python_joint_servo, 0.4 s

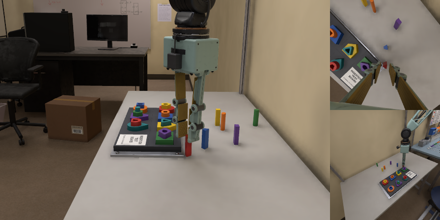R joints -6 31 109 0 40 -1, 732 74 73, 0 0 -100, 11 -99 0, 34. Torso joints 30. Base. Camera 246 -591 378, 51 81 -29, 85 -53 1
arm.servo_j([-0.104, 0.537, 1.908, 0.004, 0.700, -0.011])
arm.gripper.move(0.034)
torso.move(0.030)
base.move(0.000, 0.000, 0.000)

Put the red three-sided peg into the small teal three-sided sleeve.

arm.servo_j([-0.103, 0.541, 1.910, 0.004, 0.692, -0.012])
arm.gripper.move(0.008)
